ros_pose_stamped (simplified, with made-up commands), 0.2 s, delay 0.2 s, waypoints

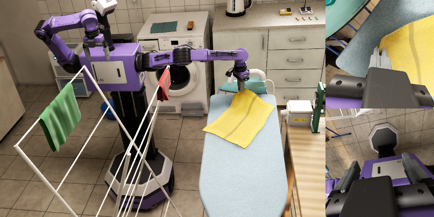R 283 31 1279, 0 0 -100, 0 -100 0, 94. L 72 754 959, -1 3 -100, 85 53 1, 4. Camera 1804 747 2028, -80 -22 -56, -18 98 -12
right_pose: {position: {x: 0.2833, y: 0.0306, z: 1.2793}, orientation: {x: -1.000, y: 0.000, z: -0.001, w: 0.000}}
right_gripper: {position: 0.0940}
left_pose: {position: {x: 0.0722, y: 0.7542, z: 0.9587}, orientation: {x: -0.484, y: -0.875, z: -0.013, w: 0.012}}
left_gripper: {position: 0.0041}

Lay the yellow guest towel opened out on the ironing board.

right_pose: {position: {x: 0.2835, y: 0.0306, z: 1.2793}, orientation: {x: -1.000, y: 0.000, z: -0.001, w: 0.001}}
left_pose: {position: {x: 0.0444, y: 0.7436, z: 0.9137}, orientation: {x: -0.484, y: -0.873, z: 0.013, w: 0.061}}
left_gripper: {position: 0.0000}
